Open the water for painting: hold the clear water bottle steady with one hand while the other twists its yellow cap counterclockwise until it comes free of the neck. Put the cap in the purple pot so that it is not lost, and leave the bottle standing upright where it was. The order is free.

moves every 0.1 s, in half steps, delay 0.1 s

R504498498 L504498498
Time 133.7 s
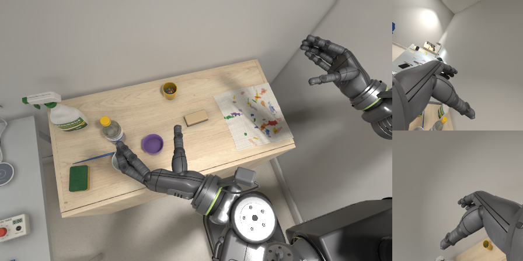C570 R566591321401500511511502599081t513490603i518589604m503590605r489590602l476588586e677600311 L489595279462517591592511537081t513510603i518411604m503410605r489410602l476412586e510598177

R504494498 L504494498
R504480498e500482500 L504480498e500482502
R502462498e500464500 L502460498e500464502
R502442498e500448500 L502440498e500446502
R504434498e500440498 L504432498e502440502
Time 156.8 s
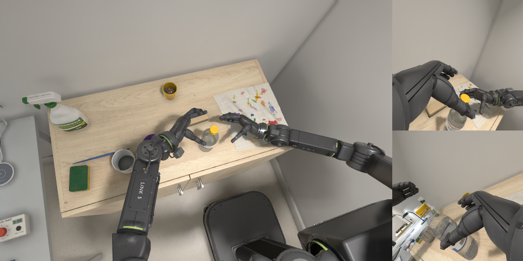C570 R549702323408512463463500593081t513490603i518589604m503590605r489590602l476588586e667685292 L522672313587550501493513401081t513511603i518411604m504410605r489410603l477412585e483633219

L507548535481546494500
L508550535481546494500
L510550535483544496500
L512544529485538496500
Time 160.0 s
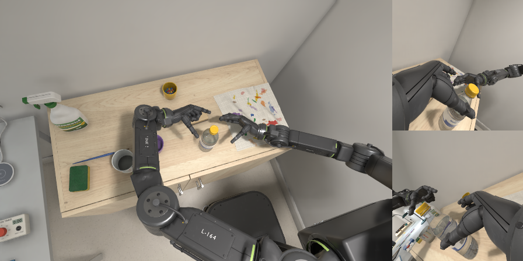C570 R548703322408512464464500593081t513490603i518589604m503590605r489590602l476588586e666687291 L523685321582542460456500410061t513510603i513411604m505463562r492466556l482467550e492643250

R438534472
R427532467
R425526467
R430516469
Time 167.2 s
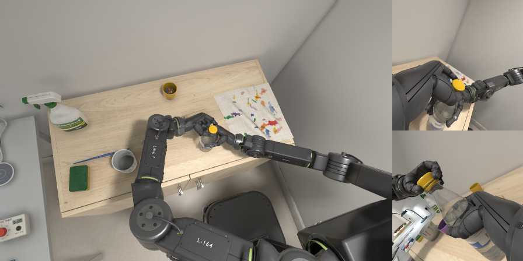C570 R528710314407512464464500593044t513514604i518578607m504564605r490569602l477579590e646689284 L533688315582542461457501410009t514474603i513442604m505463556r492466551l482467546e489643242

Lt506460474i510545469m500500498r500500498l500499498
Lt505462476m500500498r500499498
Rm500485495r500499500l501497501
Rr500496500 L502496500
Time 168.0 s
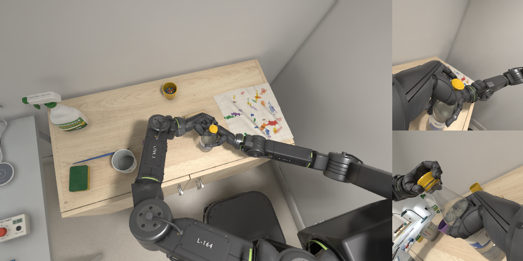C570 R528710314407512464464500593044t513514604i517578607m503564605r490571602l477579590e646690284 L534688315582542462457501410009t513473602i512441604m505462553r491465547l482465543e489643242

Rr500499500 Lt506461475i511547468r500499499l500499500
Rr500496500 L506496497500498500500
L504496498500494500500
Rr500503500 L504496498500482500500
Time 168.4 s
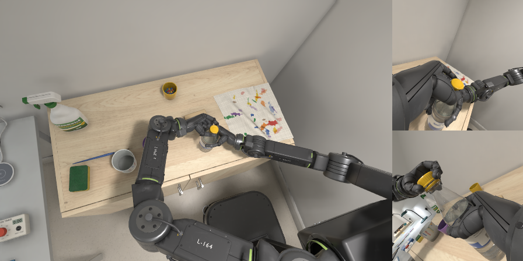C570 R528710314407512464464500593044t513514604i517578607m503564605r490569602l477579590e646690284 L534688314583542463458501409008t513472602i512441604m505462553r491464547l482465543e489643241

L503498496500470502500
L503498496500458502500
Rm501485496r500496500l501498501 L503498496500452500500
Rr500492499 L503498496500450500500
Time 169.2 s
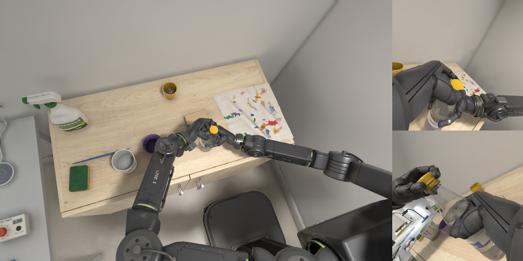C570 R528710314408512463463500593044t512514604i518578607m504564606r490571602l477580590e646689285 L535688315591542502502500400008t513473603i514446603m505460552r491464547l482465543e484640224

Rt503541486i500483501r500498500l500498501 L501498496500468500500
Rr500495500l500498501 L502498498500472500500i508541470
L504498498500474500500
Rr500503500l500498501 L504498499500474500500t507458472i508541471
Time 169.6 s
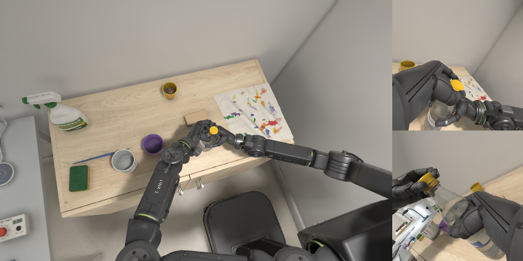C570 R528710313408512463462500593043t512514604i518576607m504564606r490569602l477580590e646689286 L535688315589542515517500401008t512474603i515448603m505460553r491464547l482465543e484640220

L502498498500474502500
L504498498500472502500
Rt504542486r500498500l499498501 L504498498502466502500t508457471i508539470
Rr500494500 L504498499502458500500
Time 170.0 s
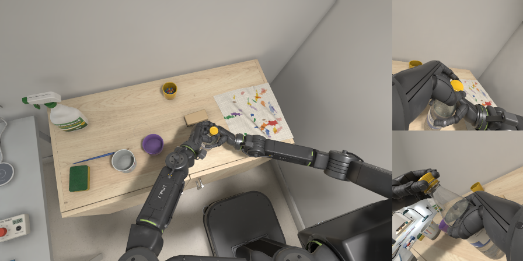C570 R528710313408512463462500593043t512514604i518576607m504564606r490572602l477581589e646689286 L535688315586543527530500405009t512475603i515449604m505460553r491464547l482465543e484640216

L504498498500452500500
Rt505542485i499485501r500503500 L504498498500446500500
L504498498500444500500
L504498498500442500500e534574463
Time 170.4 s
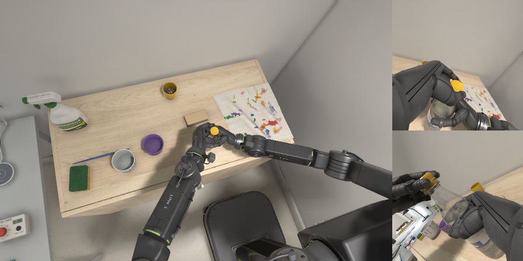C570 R528710313408512462462499593044t511514604i519576607m504564606r490571602l477581589e646689286 L535688316577543547552500414009t512476603i515450604m505460553r491464547l482465543e487648209

Rr500498500 L504498498500440500500i507537471m500502500
Rt506542485r500494500 L504498499502440500500
Rr500496500 L504498498502440500500t508455470
Rr500503500 L506496497502442500500e547582502
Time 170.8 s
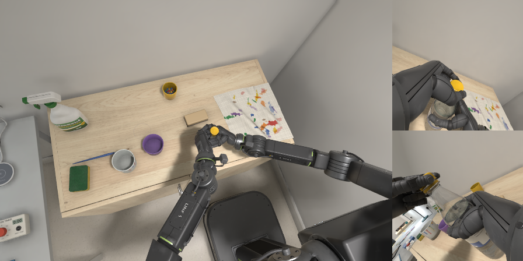C570 R528710313408513463463499593044t512514604i518577607m504564606r490569602l477581590e646689285 L535688317560543568575500434007t515475603i515449604m505461551r491464547l482465543e492659206

L506496497500442500500
L508496497500444500500
Ri499484501r500497500 L508496497500444500500
Rr500493499 L508494497500446500500t505458471m500501501
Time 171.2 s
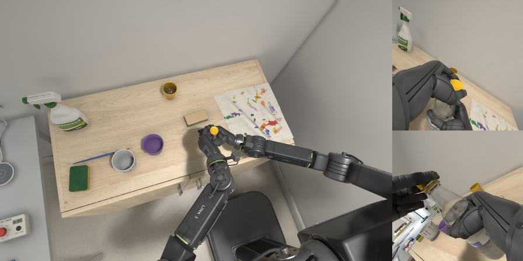C570 R528710313407512464464499593044t512514604i518577607m504564606r490572602l477581590e646690284 L534688317537542582591500459007t515474603i515449604m505461551r491464547l482465543e501672207

Rr500496500 L508494499500446500500e596596528
Rt506542485r500504500 L508494499500446500500e620600527
L508494499500446500500e644602526
L508496499500444500500e655590529
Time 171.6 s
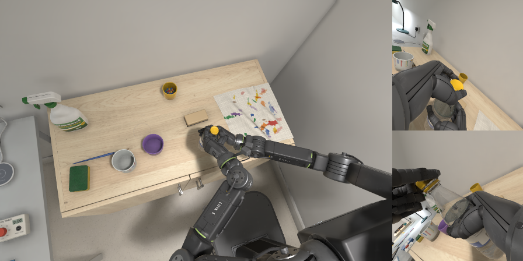C570 R528710314407512464464499593044t513514604i518576607m504564606r490572602l477581590e646690284 L534688317513542590599500486007t515474603i515449604m505461551r491464547l482465543e517687211

Rt505542485i499484501r500496500 L508496499500446500500t504461477i506535476e661576532
Rr500492500 L508496497500454500500t501482493i501517493m500500501e645556528
Rr500496500l500498501 L508496497498466500500t500501500i500499500e616538522
Rr500504500 L507496495i501499500e580522512
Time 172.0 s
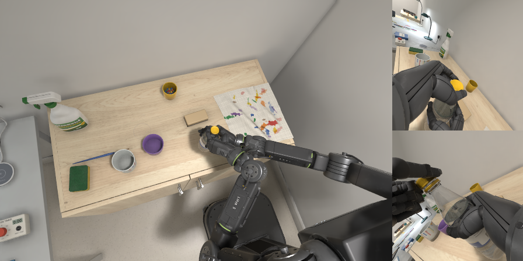C570 R528710314407512464464499593044t513514604i518576607m504564606r490568602l477580590e646690284 L533688318490542590599500511010t515476603i513447604m505461551r491464547l482465543e539697214

L507496491t500501500i501499500e555512501
L507496489500496500500t501501500i501500500e539508493
Rr500496500 L506498487t500505500i500497500m500501501r500501501l500501501e535506488
Rr500492499 L504498487t499511501i500489500m500501504l500500502e532504486
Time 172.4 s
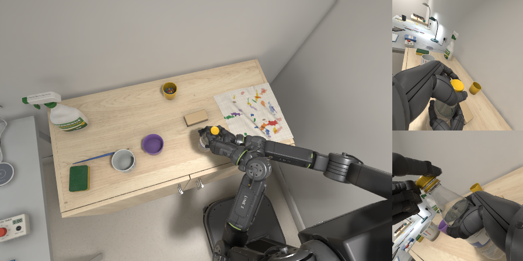C570 R528710313407512464464499593044t513514604i518576607m504564606r490572602l477580590e646690284 L534687316486543589599500515014t515478603i515442605m505461552r491464547l482465543e546699214

Rr500497500 L506498487t498515501i498481500m500502507r500502505l500501503e530504484
Rr500504500l500497501 L505496489t498512501i498480499r500501504l501502505e523502489
L503496494i499492499m500501505
Li499502500m500500503r500500502l500500502
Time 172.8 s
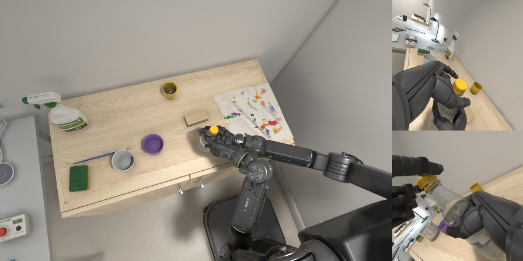C570 R528710314407512464464500593044t513514604i517577607m504564606r489572602l477579590e645689284 L534687315486543589599500515038t513493605i513422605m505463560r492466551l482467548e550699212

Rt504542485r500497500l500494502 Ll500500501
Rr500494500 Lm500500501r500500502l500500501
Rr500496500 Lm500500501
Rr500503500 Lr500500502
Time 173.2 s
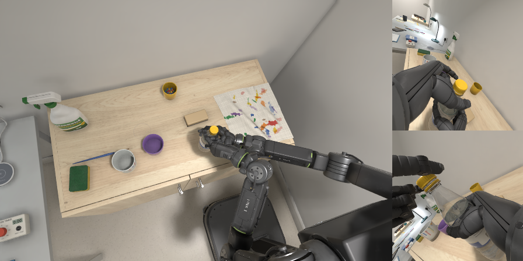C570 R528710314407512464464500593044t513514604i517577607m504564606r489569602l477577591e646689284 L534687315486543589599500515036t513494605i512427605m505463562r492466554l482467549e550699212

L502498498500502500500r500500502l501500501
L502498498498508500500
Rr500499500l501496501 L500498498494518501500e484496486
Rr500496500 L498498498492528501500e483496478
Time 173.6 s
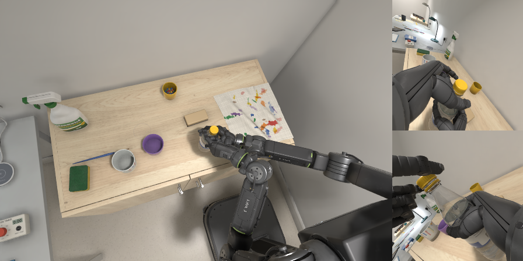C570 R528710314407512464464500593044t513514604i517577607m504564606r489572602l477577591e646689284 L534687315489544589599500512036t513494605i512427605m505463562r492466555l482467550e549699211

L496496497490536499500e487494473
Rr500502500l500497501 L496496497486544500500e470492472
L496494497486548502500
L496494499486550504500
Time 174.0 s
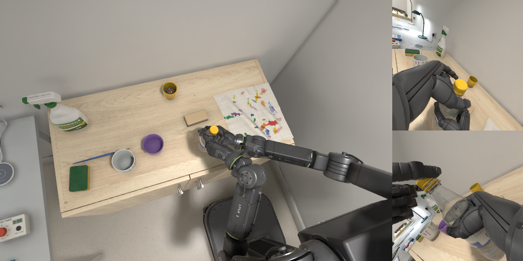C570 R528710314407512464464500593044t513514604i517577607m504564606r489571602l477577591e646689284 L534687315508550586600500491036t513494605i512427605m505463562r492466555l482467550e545698206

Rr500499500 L494494499486550504500
Rr500496500 L494494499484550504500
L494494499485550506500
Rr500502500 L496494499485552506500
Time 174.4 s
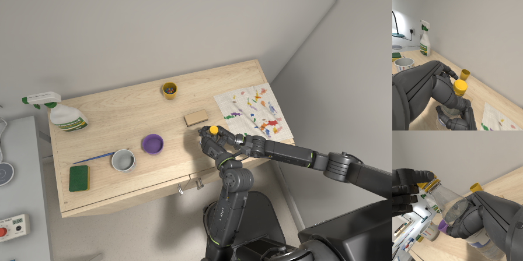C570 R528710314407512464464500593044t513514604i517577607m504564606r489569602l477577591e646689284 L533687314529557577593500464036t513494605i512427605m505463562r492466555l482467550e529693204

L496494501485552508500e381432497
L496494501487552508500
Rt503542485r500499500 L494494503487550510500
Rr500496500 L496494502487550510500
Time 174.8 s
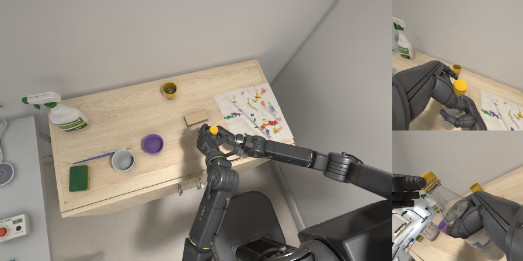C570 R528710314407512464464500593044t513514604i517577607m504564606r489572602l477577591e646689284 L533687314546564562580501440036t513494605i512427605m505463562r492466555l482467550e512682203

L496494502487552512500
Rr500502500 L498494502489552511500
L496494502490552513500
L496494502492550513500
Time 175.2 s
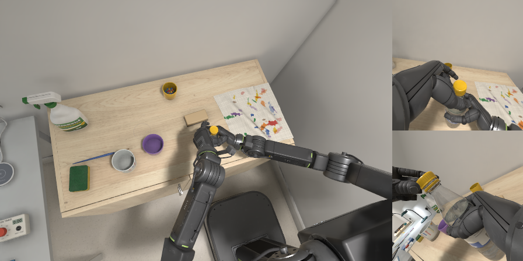C570 R528710314407512464464500593043t513514604i517577607m504564606r489571602l477577591e646689284 L533687315557570543560501420036t513494605i512427605m505463562r492466555l482467550e498669206

Rm500485496r500499500l500497501 L497494504492550513500
Rr500496500 L497494504494550513500
L499494504494550515500
Rr500502500 L499494504494550515500
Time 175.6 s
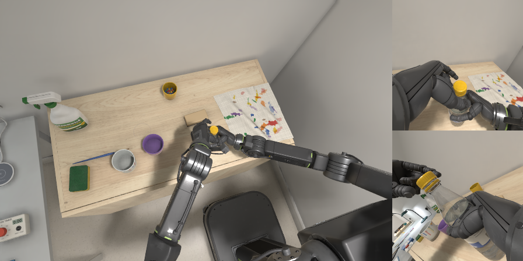C570 R528710314407512464464500593043t513514604i517577607m503564606r489569602l477577591e646689284 L532686315560576524536500407036t513494605i512427605m505463562r492466555l482467550e491659211

L501494504496550517500
L501494504498550516500
Rr500499500 L502494504498552516500
Rr500496500 L504494503500552516500
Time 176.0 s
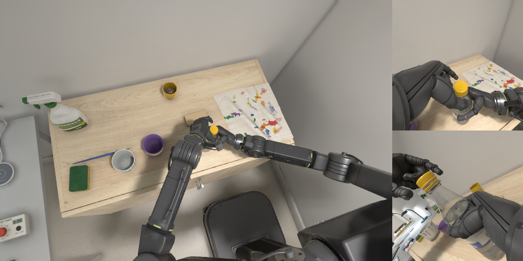C570 R528710314407512464464500593043t513514604i517577607m503564606r489572602l477577591e646690284 L532686315557582506510501401036t513494605i512427605m505463562r492466555l482467550e490656217

L504494503500552516500
Rr500502500 L504496503502552516500
L504496503502550516500
L506496501504550516500e506500550
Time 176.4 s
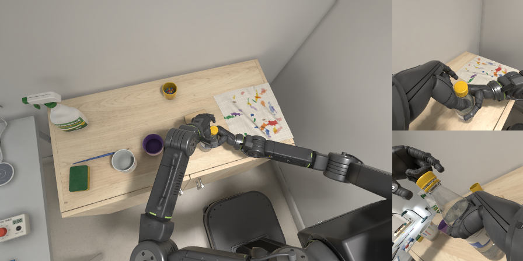C570 R528710314407512464464500593043t513514604i517577607m503564606r489571602l477577591e646690284 L532686315550586491482500402036t513494605i512427605m505463562r492466555l482467550e491658224

Rr500499500l500497501 L506494503504550516500
Rr500496500 L506494501506550515500
L506494501508550515500e504490548
Rr500502500 L506494501508550515500e498476545
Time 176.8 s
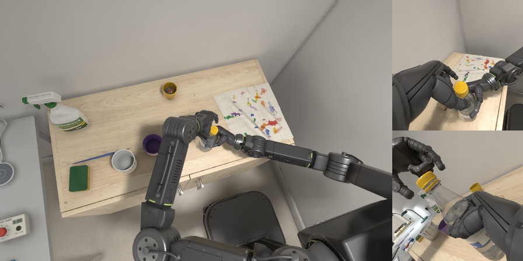C570 R528710314407512464464500593043t513514604i517577607m503564606r489569602l476577591e646689284 L532685316539590482456501410036t513494605i512427605m505463562r492466555l482467550e491657231

L506494501508552515500e494464545
L506494501510552513500e493462543
Rr500499500l501498501 L506494499510550513500e495462541
Rr500496500 L506494499511550511500e497462539
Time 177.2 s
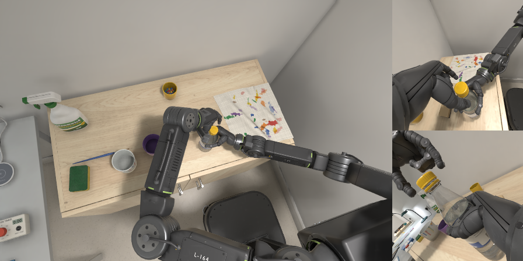C570 R528710314407512464464500593043t513514604i517577607m503564606r489572602l476578591e646690284 L532685316526594477433501426036t513494605i512427605m505463562r492466555l482467550e490652238

L506494499511550511500e499462536
Rm500486495r500502500l500501500 L506496499513550510500e499460536
L506496497513550510500e500464534
L506496497515550508500e500462534
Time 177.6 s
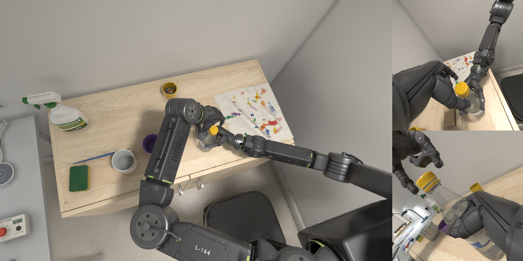C570 R528710314407512464464500593043t513514604i517577607m503564606r489571602l476580590e646689284 L532685316514596478415501447036t513494605i512427605m505463562r492466555l482467550e490646243

Rr500499500 L506494497515550506500e502464532
Rr500496500l501500500 L506494497515550506500e502460532
L506494497515550506500e504460532
Rr500502500 L506496497515550504500e504458528
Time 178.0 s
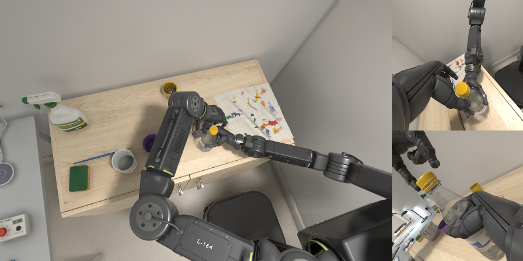C570 R528710314407512464464500593043t513514604i517577607m503564606r489569602l477581590e646690284 L533684316506598483404501472036t513494605i512427605m505463562r492466555l482467550e490640247

L505496495515550504500e505462528
L505496495516550502500e505460526
Rt503541485r500499500l500501500 L503494496516550502500e507464527
Rr500496500 L503494496516550500500e507462523
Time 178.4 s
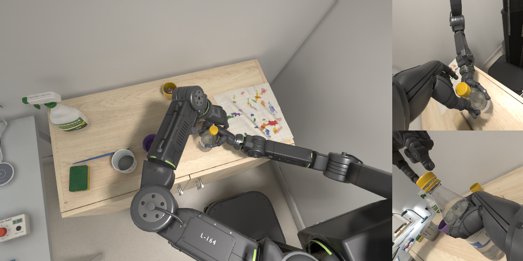C570 R528710314407512464464500593043t513514604i517577607m503564606r489572602l477581589e646690284 L533684316501600491400501499036t513494605i512427605m505463562r492466555l482467550e491633251

L503496496514546500500e509468525
Rr500502500 L503496496512540498500e509470523
L503496496508528499500
L502498498506518499500e506482513
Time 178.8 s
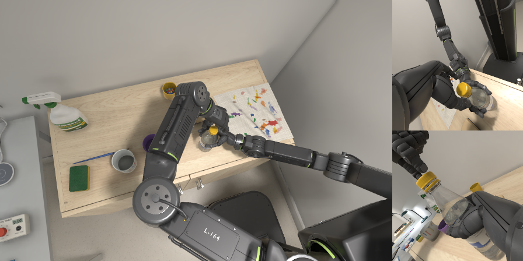C570 R528710314407512464464500593043t513514604i517577607m503564606r489571602l477581589e646689284 L533684315500600498402501522036t513494605i512427605m505463562r492466555l482467550e492628254

Rr500499500e500504502 L502498498504510499500
Rr500496500l499500500 Le503492508
hold
Rr500502500
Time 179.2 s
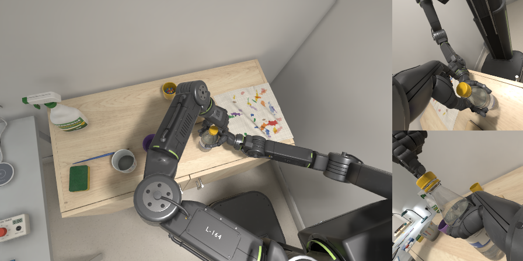C570 R528710314407512464464500593043t513514604i517577607m503564606r489569602l476581589e646689284 L533684316500600500403501526036t513494605i512427605m505463562r492466555l482467550e492627255

hold
hold
Rr500499500l500499500
Rr500496499
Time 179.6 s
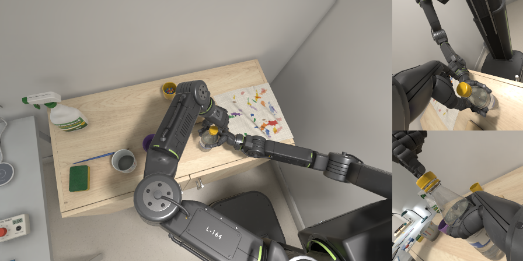C570 R528710314407512464464500593043t513514604i517577607m503564606r489572602l476581589e646689284 L533684316500600500403501526036t513494605i512427605m505463562r492466555l482467550e492627255

hold
Rr500503500l500499501 L504500498
hold
hold
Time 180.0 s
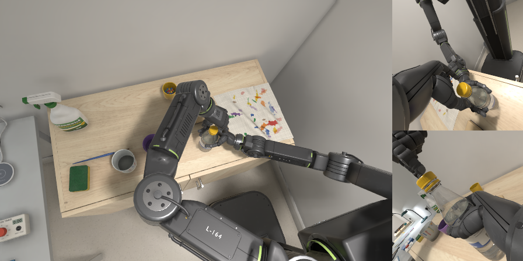C570 R528710314407512464464500593043t513514604i517577607m503564606r489572602l476580590e646689284 L533684315500600500403501526036t513494605i512427605m505463562r492466555l482467550e492627255

Rr500496500l500501500
Rr500492499
Rr500496500
Rm500485495r500504500l500499500
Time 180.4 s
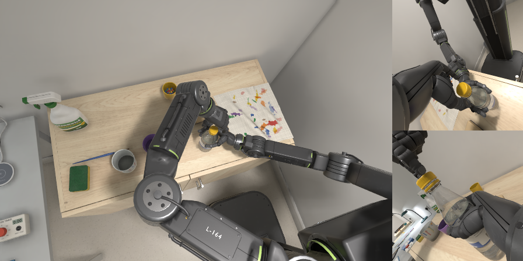C570 R528710314407512464464500593043t513514604i517577607m503564606r489569602l476581589e646689284 L533684315500600500403501526036t513494605i512427605m505463562r492466555l482467550e492627255

L504502498
L502508498e503494508
Rr500497500l500499501 L502512498e503494506
Rr500494500 L502514498500500502500e503490506
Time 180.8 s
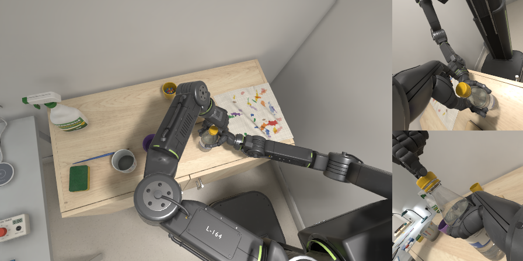C570 R528710314407512464464500593043t513514604i517577607m503564606r489572602l476581590e646689284 L533685315501600500404501526036t513494605i512427605m505463562r492466555l482467550e492626255

Rr500496500
Rm501485495r500503500l500501500
hold
Li500501500
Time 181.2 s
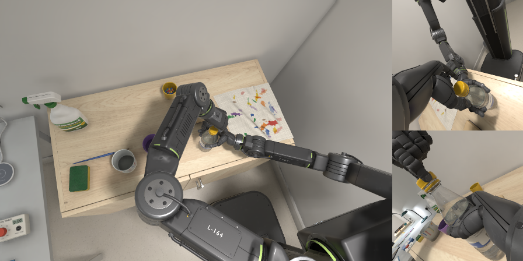C570 R528710314407512464464500593043t513514604i517577607m503564606r489571602l476581589e646690284 L533686315500600500403500526036t513494605i512427605m505463562r492466555l482467550e492625255

Rr500499500l500499500 Lt500497500i500505500
Rr500496500
Lt500497500i500505500
Rr500502500l500498501 Lt500497500i501505500
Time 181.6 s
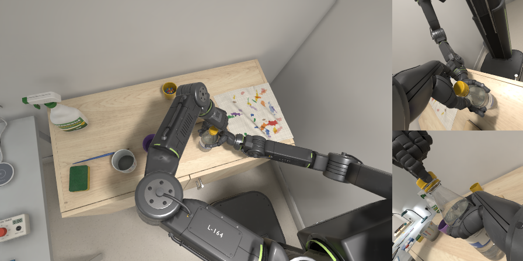C570 R528710314407512464464500593043t513514604i517577607m503564606r489569602l477581589e646690284 L533686315500600500403500526031t513491605i512432605m505463562r492466555l482467550e492625255

Lt499496500i500505500
Lt500496500i500505500
Rr500499500l500499500 Lt500496500i500505500
Rr500496500 Lt500496500i500505500
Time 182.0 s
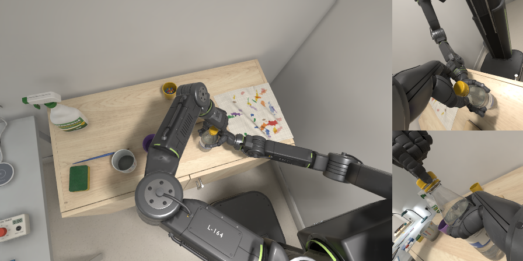C570 R528710314407512464464500593043t513514604i517577607m503564606r489572602l477580590e646690284 L533686315500600500403500526024t513487605i513438605m505463562r492466555l482467550e492625255

Lt500496500i500505500
Rr500502500l499498501 Lt500495500i500505500
Lt500495500i500501500
Lt500495500
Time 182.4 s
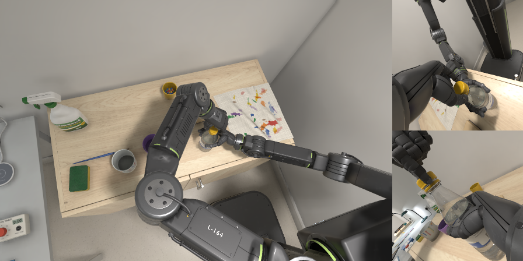C570 R528710314407512464464500593043t513514604i517577607m503564606r489571602l476580590e646690284 L533686315500600500403500526018t513482605i513441606m505463562r492466555l482467550e492625255

Rr500499500l500499500 Lt500496499i500506499
Rr500496500 Lt500492498i501512497m500500498r500500498l500500498
Lt501487496i502517495m500500497
Rr500502500l500498501 Lt501487497r500500497l500500498
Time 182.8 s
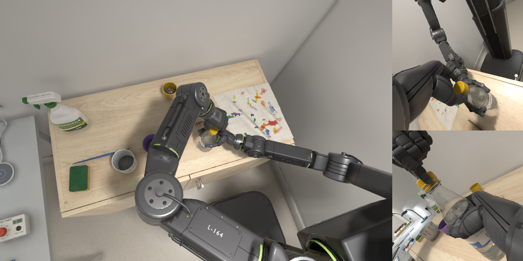C570 R528710314407512464464500593043t513514604i517577607m503564606r489569602l476580590e646690284 L533686315500600500403500526016t512481604i513442605m505463560r492466554l482467549e492625255

L502498500500486500500i502515496m500500497l500500498
L502498500500466500500i502514496r500500498
Rr500499500l500499500 L502498498500436500500m500500497r500500498l501500498
Rr500496500 L502498498500410500500e470492437
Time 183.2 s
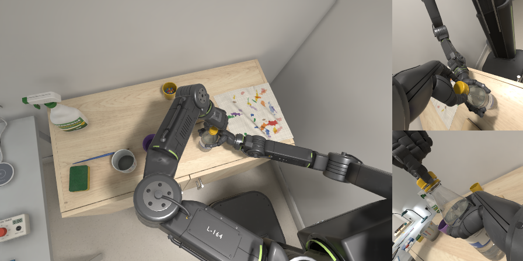C570 R528710314408512464464500593043t513514604i517577607m503564606r489572602l476580590e646690284 L533686315500600499401500512016t512481604i513443605m505463557r492466551l482467546e491625252

L502498498500392500500m500500498r500500498l500499498
Rr500502500l500498501 L502498498502382500500t502487497m500500498r500500498l500500498
L502498498502378500500e477472428
L502498498502378500500m500500498r500499498l500499498
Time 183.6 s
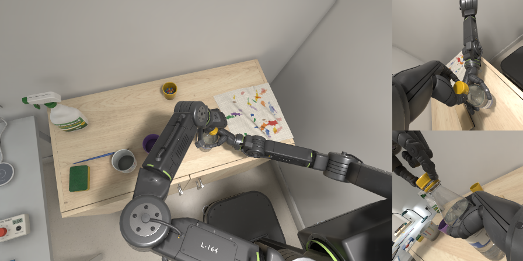C570 R528710313408512464464500593043t513514604i517577607m503564606r489571602l477580590e646689284 L533686315499600499411498454016t513481604i513443605m505463555r492466549l482467544e486623241

Rr500499500l499499500 L504498498502378498500
Rr500496500 L504498498502378498500
L506498497502378498500
Rr500502500 L504498499504378499500m500499499r500499499
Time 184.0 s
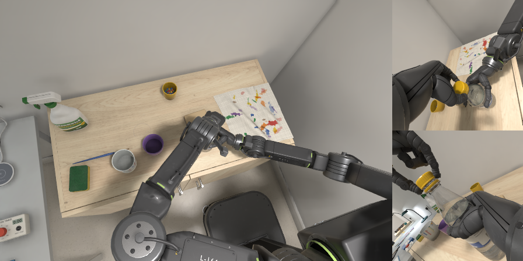C570 R528710313408512464464500593043t513514604i517577607m503564606r489569602l476581590e646690284 L533686315500600498457498410016t513481604i513442605m505463553r492465548l482465543e484619235

L504498499504376499500
L502496502506376501500
Rr500499500l500498501 L502496502504376501500e521508570
Rr500496500 L504498501502376502500e536484596
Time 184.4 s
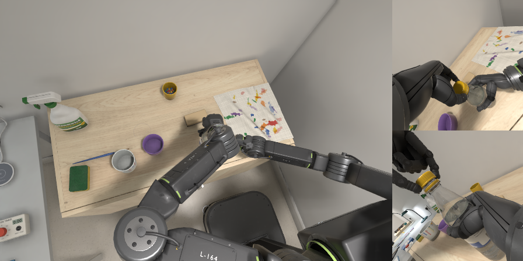C570 R528710313407512464464499593043t513514604i517577607m503564606r489572602l476580590e646690284 L533686315501600499522498402016t512481604i513442605m505462552r492465547l482465543e486622241

L506498499500376502500e557440620
Rr500502500 L506498499500378502500e586390634
L502498498501376504500e612364635
L498496498499376506500e626372623
